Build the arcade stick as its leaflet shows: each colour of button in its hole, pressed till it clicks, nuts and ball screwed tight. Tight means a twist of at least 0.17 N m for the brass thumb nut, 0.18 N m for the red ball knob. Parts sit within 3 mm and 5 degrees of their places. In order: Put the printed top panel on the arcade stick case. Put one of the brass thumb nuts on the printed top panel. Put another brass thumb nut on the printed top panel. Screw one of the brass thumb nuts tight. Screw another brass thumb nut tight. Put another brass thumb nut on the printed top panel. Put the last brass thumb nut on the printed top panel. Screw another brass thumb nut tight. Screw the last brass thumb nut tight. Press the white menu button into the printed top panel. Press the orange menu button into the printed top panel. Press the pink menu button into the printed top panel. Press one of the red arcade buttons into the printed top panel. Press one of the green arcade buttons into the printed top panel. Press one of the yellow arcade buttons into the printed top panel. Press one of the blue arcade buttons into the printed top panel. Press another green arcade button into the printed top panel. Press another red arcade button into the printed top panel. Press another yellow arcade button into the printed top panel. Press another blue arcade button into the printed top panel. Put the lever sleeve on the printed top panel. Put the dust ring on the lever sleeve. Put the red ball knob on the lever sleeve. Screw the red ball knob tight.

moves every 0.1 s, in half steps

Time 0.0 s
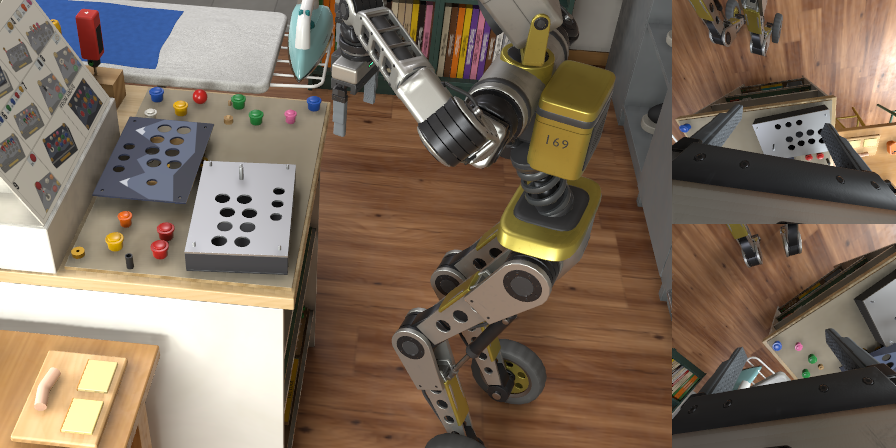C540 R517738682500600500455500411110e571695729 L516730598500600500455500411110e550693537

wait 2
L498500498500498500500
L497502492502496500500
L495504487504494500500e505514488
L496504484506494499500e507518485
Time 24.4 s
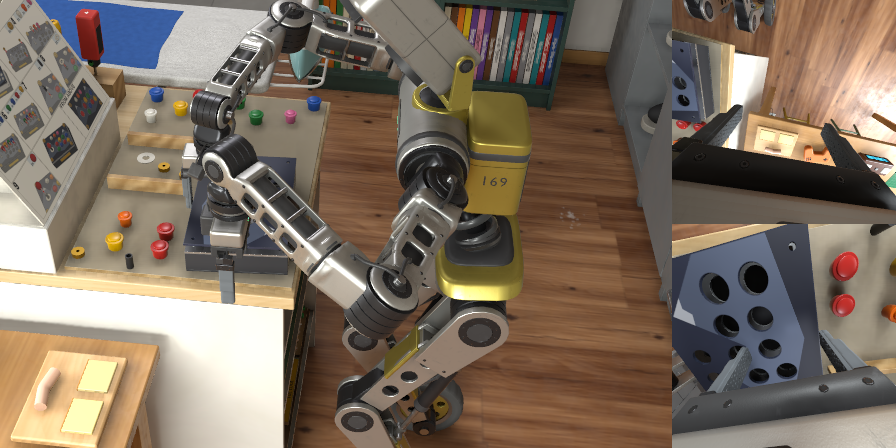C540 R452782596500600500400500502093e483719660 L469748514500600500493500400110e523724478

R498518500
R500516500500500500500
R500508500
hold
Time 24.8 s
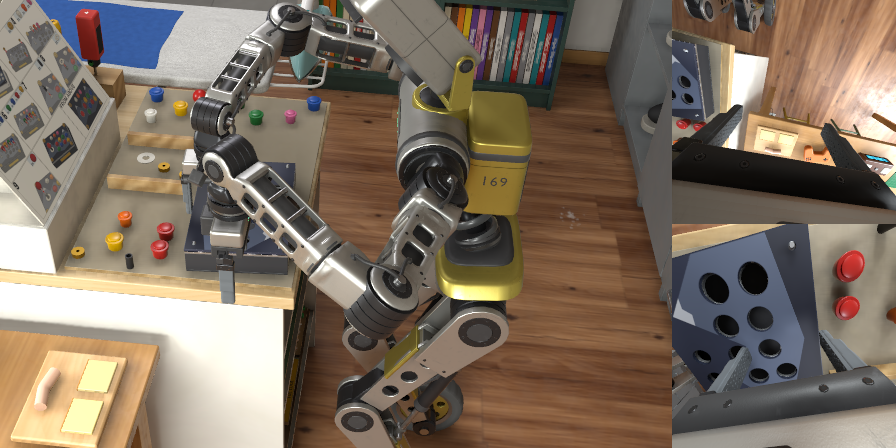C540 R452784595500600500400500501093e483720660 L469748514500600500493500400110e523724478

hold
hold
hold
R500498500
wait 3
R500500500500500500510
R500500500500500500509
hold
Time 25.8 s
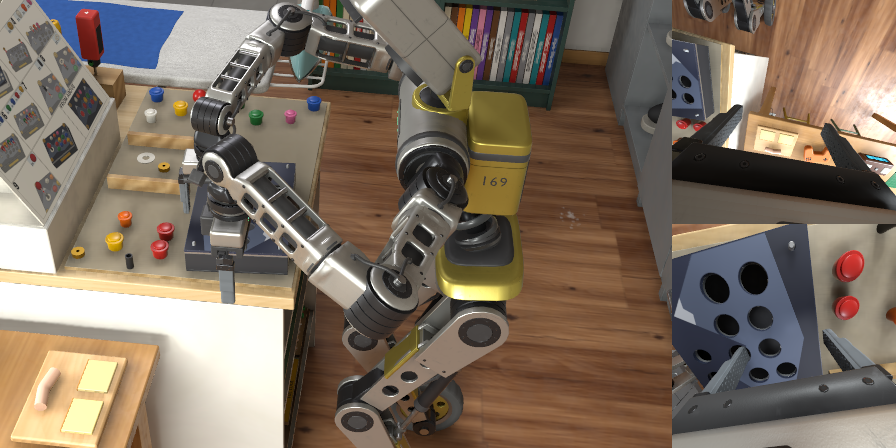C540 R452784595500600500400500501103e483720660 L469747514500600500493500400110e523724478

hold
R500494504500498500500
R497478514500494500500
R491470535500486500460
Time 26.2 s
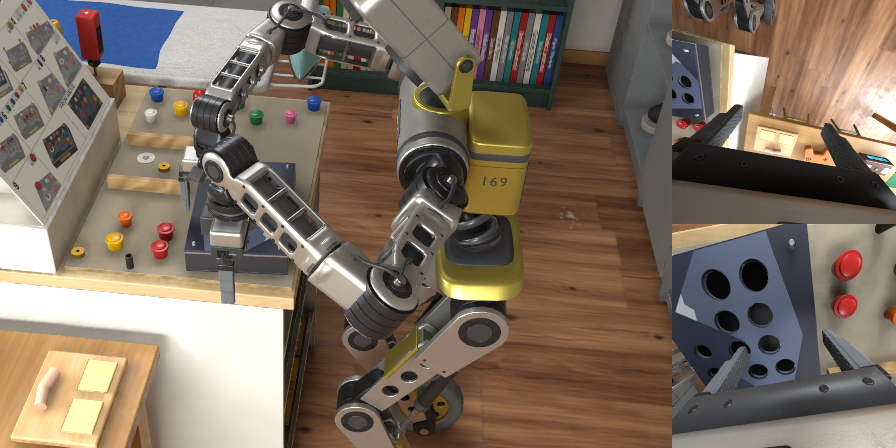C540 R452783596500600500400500500102e483719661 L469748514500600500493500400110e523724478

R481474575500468500460
R472484608500454500465
R466492623500446500500
R466502625502444500500
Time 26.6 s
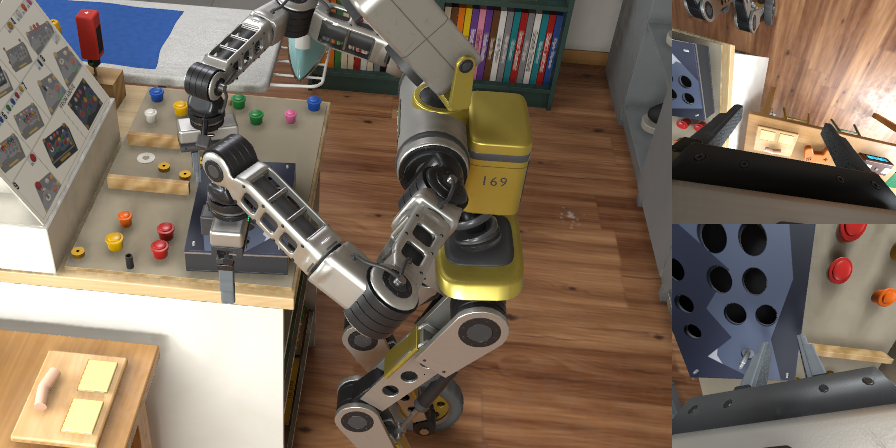C540 R446778618499600500405499468037e486719678 L469747514500600500493500400110e523724478

R468512624502446500500
R471522616500448500500
R475530600500454500500
R479534576502466500500
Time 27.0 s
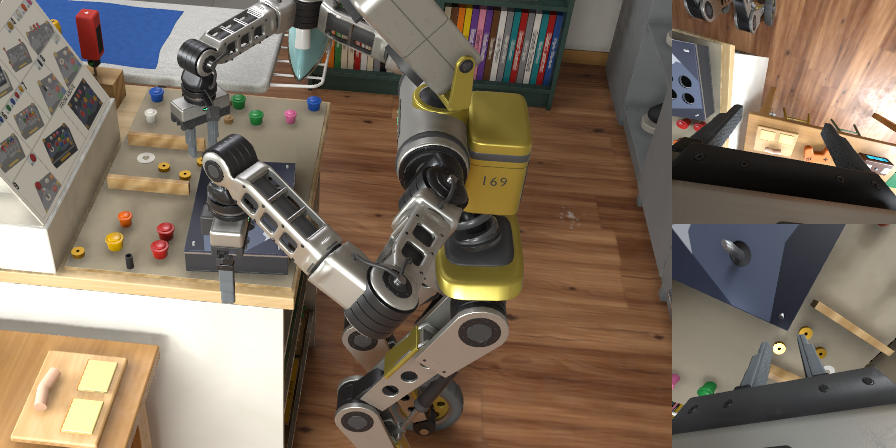C540 R440782640499600499422499438037e491724694 L469747514500600500493500400110e523724478

R486534547502480500500
R494526524500490500500
R499514510
R500502502502498500500e500492498
